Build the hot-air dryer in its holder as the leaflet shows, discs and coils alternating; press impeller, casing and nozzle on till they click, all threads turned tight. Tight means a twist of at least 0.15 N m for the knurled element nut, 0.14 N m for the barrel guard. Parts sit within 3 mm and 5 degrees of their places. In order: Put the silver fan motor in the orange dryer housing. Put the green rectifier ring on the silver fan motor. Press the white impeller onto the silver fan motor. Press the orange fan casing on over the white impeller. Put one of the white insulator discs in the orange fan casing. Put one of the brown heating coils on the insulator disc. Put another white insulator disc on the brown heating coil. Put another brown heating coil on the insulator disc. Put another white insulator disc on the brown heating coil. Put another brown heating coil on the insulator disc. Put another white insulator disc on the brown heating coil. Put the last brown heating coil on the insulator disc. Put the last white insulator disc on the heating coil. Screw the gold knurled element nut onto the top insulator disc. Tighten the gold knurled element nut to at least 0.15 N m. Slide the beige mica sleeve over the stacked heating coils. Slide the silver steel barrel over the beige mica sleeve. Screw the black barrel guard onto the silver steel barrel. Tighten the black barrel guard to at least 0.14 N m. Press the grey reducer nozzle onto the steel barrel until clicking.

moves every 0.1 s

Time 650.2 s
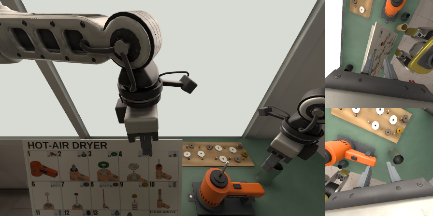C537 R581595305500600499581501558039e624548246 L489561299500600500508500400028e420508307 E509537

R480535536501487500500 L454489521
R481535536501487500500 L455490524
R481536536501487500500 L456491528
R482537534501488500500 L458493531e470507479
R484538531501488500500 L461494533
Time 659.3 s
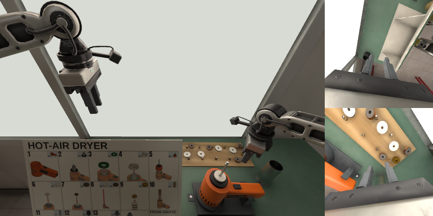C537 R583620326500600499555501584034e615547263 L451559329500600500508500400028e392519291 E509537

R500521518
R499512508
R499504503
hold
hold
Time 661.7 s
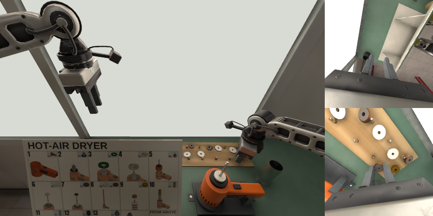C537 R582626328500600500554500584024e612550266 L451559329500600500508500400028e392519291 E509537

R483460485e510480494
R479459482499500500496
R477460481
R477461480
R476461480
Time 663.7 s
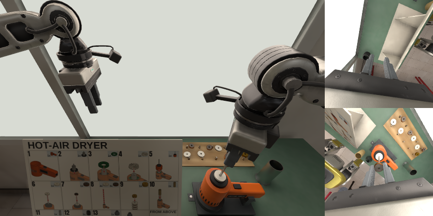C537 R541572295500600499554501584023e609527273 L451558329500600500508500400028e392519291 E509537

R500508500
R500507500
R500507500
R500507500
hold
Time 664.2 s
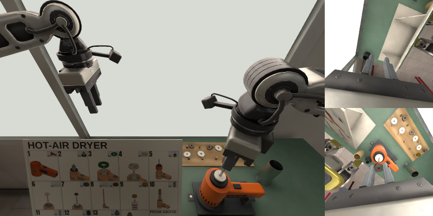C537 R541576295500600499554501584023e609529273 L451558329500600500508500400028e392519291 E509537

hold
R500500500
hold
R500502500
R500509500
R500517500
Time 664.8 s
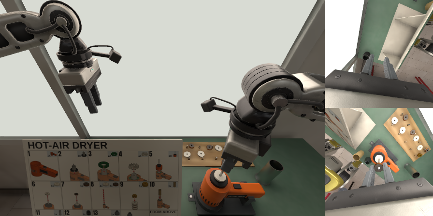C537 R541579295500600499554501584023e610530273 L451558329500600500508500400028e392519291 E509537

R500526500
R500531500
R500525500
R500516500
R500510500
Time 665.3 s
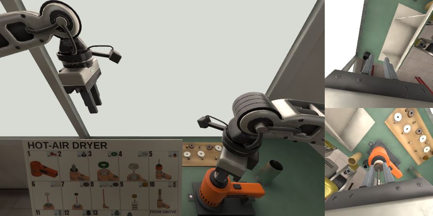C537 R541592295500600499554501584023e610537272 L451558329500600500508500400028e392519291 E509537

R500506500
hold
R500501500
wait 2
R500501500500500500511
hold
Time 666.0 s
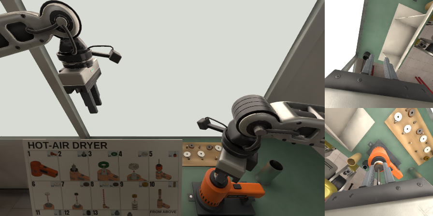C537 R541592295500600499554501584034e610538272 L451558329500600500508500400028e392519291 E509537

hold
hold
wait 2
R500483501
R501466501500499500505
R502454502500498500500
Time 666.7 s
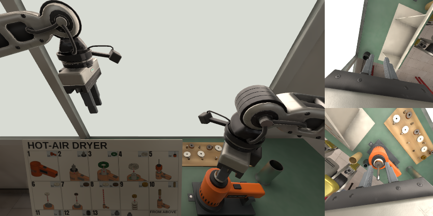C537 R542585295500600500553500585039e610534272 L451558329500600500508500400028e392519291 E509537

R504450504500496500500e500471499
R508449509500495500500e500474498
R514455516500495500500e501480496
R522475525499494500500
R529498533499494500500
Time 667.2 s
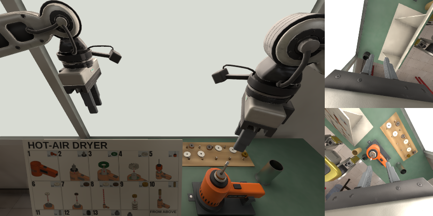C537 R548562302500600499545501589039e611523271 L451558329500600500508500400028e392519291 E509537

R530519535500494500500
R528532532501494499500
R526539528501494499500
R524542527500494500500
R523544526500495500500
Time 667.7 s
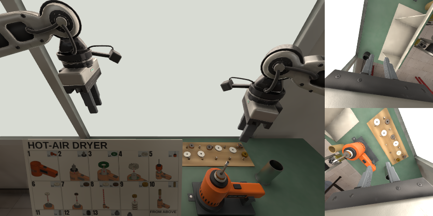C537 R563578319500600499535501594039e613532268 L451558329500600500508500400028e392519291 E509537

R522544525501495499500
R521544525501494499500
R521545525501494500500
R521546524501494500500
R520546523501494500500
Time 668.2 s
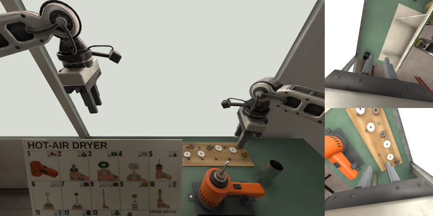C537 R575602332500600499525501597039e611542270 L451558329500600500508500400028e392519291 E509537

R519546522501494500500
R518545521501494500500
R513539516501494499500
R508532510501494499500
R504518504
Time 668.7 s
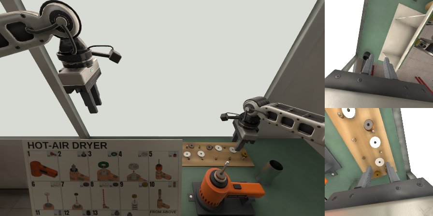C537 R583623342500600499514501599039e604551275 L451558329500600500508500400028e392519291 E509537

R501506501500499500500
hold
hold
R499512500
R500522500
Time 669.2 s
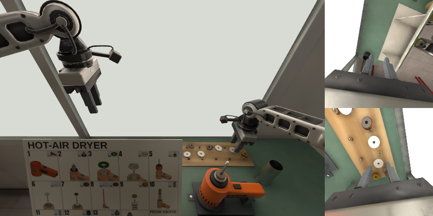C537 R584627342500600500513500599039e603552276 L451558329500600500508500400028e392519291 E509537

R500518499
R500507500
R500502500
hold
hold
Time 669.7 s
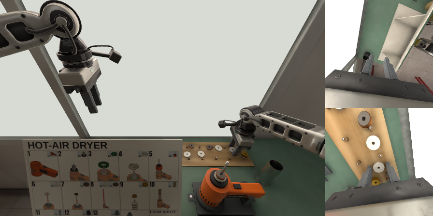C537 R584632342500600499513501599039e601554276 L451558329500600500508500400028e392519291 E509537

R500500500500500500496
hold
R500500500500500500496
hold
R500500500500500500496
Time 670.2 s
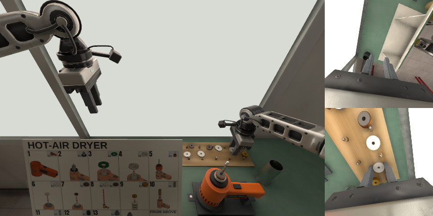C537 R584632342500600499513501599029e601554276 L451558329500600500508500400028e392519291 E509537

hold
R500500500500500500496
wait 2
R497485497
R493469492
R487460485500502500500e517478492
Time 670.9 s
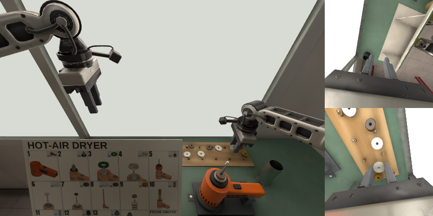C537 R581623339500600500513500599029e604551274 L451558329500600500508500400028e392519291 E509537

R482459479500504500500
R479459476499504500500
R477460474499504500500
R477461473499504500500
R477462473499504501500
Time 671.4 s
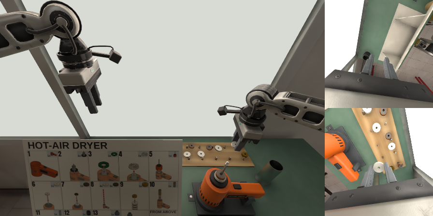C537 R569601326501600500521500598029e612541269 L451558329500600500508500400028e392519291 E509537

R476462472499505501500
R475462472499505500500
R474463472499504500500
R474463471499504500500
R474464470499505500496
